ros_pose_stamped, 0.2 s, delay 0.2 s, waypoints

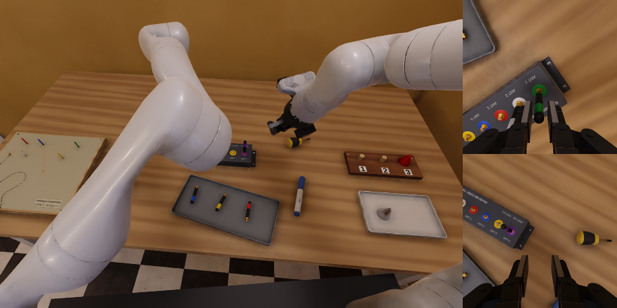R 500 -170 193, 44 17 -88, 35 -94 0, 27. L 571 108 99, 0 0 -100, 69 72 0, 18. Camera 50 -4 670, 61 -4 -79, -7 -100 0
right_pose: {position: {x: 0.5002, y: -0.1703, z: 0.1926}, orientation: {x: -0.955, y: -0.173, z: -0.236, w: 0.044}}
right_gripper: {position: 0.0268}
left_pose: {position: {x: 0.5709, y: 0.1080, z: 0.0995}, orientation: {x: -0.374, y: -0.928, z: -0.001, w: 0.001}}
left_gripper: {position: 0.0177}

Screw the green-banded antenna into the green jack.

right_pose: {position: {x: 0.5002, y: -0.1696, z: 0.1929}, orientation: {x: -0.956, y: -0.171, z: -0.235, w: 0.045}}
left_pose: {position: {x: 0.5706, y: 0.1088, z: 0.0996}, orientation: {x: -0.381, y: -0.925, z: -0.001, w: -0.001}}
left_gripper: {position: 0.0067}
